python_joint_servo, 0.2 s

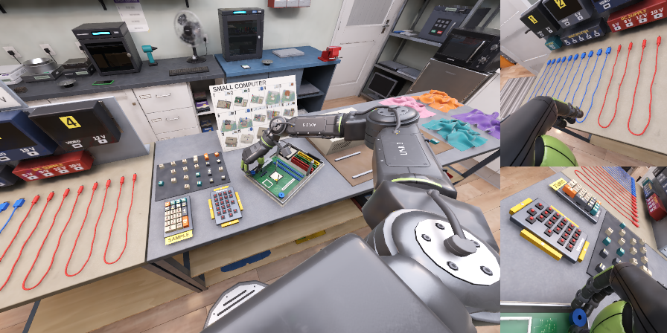R joints 85 58 -107 86 -54 49 112, 483 -258 38, 0 0 -100, 22 98 0, 16, tips 15 29 124, 25 59 126, 6 59 126, -10 43 56, -22 41 51. L joints -11 66 40 129 55 -104 48, 349 470 219, 0 0 -100, -82 -57 1, 96, tips 15 12 123, 21 -106 124, 4 -106 125, -13 -107 122, -28 -104 102. Torso joints 463. Base. Head -28 48. Camera 92 -36 570, 59 -32 -74, -47 -88 0
right.servo_j([1.489, 1.006, -1.871, 1.499, -0.949, 0.850, 1.948])
right.gripper.move(0.016)
right.move_thumb(0.015, 0.029, 0.124)
right.move_index(0.025, 0.059, 0.126)
right.move_middle(0.006, 0.059, 0.126)
right.move_ring(-0.010, 0.043, 0.056)
right.move_little(-0.022, 0.041, 0.051)
left.servo_j([-0.198, 1.160, 0.705, 2.251, 0.955, -1.811, 0.832])
left.gripper.move(0.096)
left.move_thumb(0.015, 0.012, 0.123)
left.move_index(0.021, -0.106, 0.124)
left.move_middle(0.004, -0.106, 0.125)
left.move_ring(-0.013, -0.107, 0.122)
left.move_little(-0.028, -0.104, 0.102)
torso.move(0.463)
base.move(0.000, 0.000, 0.000)
head.move(-0.490, 0.837)

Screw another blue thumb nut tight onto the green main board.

right.servo_j([1.464, 0.929, -1.827, 1.367, -0.880, 1.054, 1.678])
right.gripper.move(0.029)
right.move_thumb(0.015, 0.022, 0.124)
right.move_index(0.026, 0.069, 0.126)
right.move_middle(0.006, 0.069, 0.125)
right.move_ring(-0.010, 0.042, 0.058)
right.move_little(-0.022, 0.040, 0.053)
left.servo_j([-0.196, 1.163, 0.705, 2.249, 0.957, -1.812, 0.833])
